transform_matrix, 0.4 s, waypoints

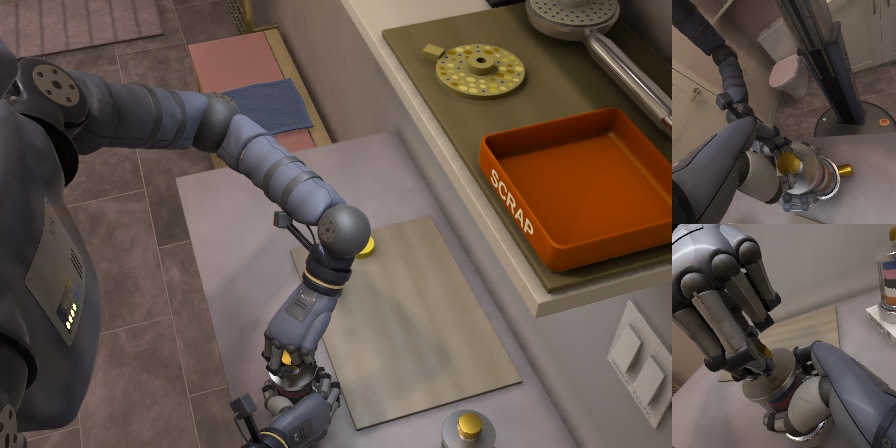R 355 111 81, -14 90 -42, 99 16 1, 59, tips 16 8 124, 21 81 125, 5 83 125, -12 84 121, -27 81 110. L 355 105 153, 0 -1 -100, 72 69 -1, 21, tips 14 -30 123, 24 -67 125, 7 -65 125, -10 -42 56, -22 -41 51. Camera 379 -590 1140, 5 70 -72, 100 -9 -2
right matrix: -0.074 0.987 -0.144 0.355 0.413 0.162 0.896 0.111 0.908 0.007 -0.420 0.081; gripper: 0.059; thumb: 0.016 0.008 0.124; index: 0.021 0.081 0.125; middle: 0.005 0.083 0.125; ring: -0.012 0.084 0.121; little: -0.027 0.081 0.110
left matrix: -0.690 0.724 0.000 0.355 0.724 0.690 -0.009 0.105 -0.006 -0.006 -1.000 0.153; gripper: 0.021; thumb: 0.014 -0.030 0.123; index: 0.024 -0.067 0.125; middle: 0.007 -0.065 0.125; ring: -0.010 -0.042 0.056; little: -0.022 -0.041 0.051

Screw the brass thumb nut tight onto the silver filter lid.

right matrix: -0.068 0.986 -0.150 0.354 0.419 0.165 0.893 0.110 0.906 -0.002 -0.424 0.076; gripper: 0.044; thumb: 0.014 0.044 0.118; index: 0.020 0.065 0.123; middle: 0.005 0.072 0.123; ring: -0.012 0.078 0.121
left matrix: -0.696 0.718 0.001 0.355 0.718 0.696 0.000 0.107 0.000 0.001 -1.000 0.152; gripper: 0.023; thumb: 0.014 -0.028 0.123; index: 0.024 -0.068 0.125; middle: 0.007 -0.067 0.125; ring: -0.011 -0.042 0.057; little: -0.021 -0.041 0.052
